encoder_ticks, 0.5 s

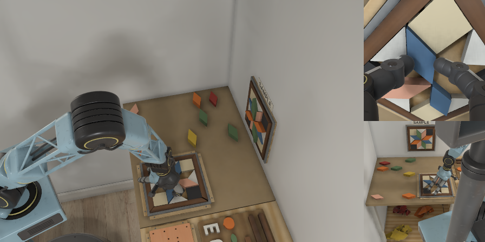R joints 42 44 32 129 -70 17 -67, 567 -107 45, 12 6 -99, -43 90 0, 25, tips 0 -26 176, 30 125 157, 0 22 178, -30 123 158. Torso joints 579. Base. Camera 255 -829 1376, 31 58 -76, 86 -51 -4
2527,2550,2409,3511,1256,2244,1286,25,0,-26,176,30,125,157,0,22,178,-30,123,158,579,0,0,2048

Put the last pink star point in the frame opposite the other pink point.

2548,2537,2444,3515,1290,2267,1254,23,0,-25,176,30,125,157,0,22,178,-30,125,157,579,0,0,2048
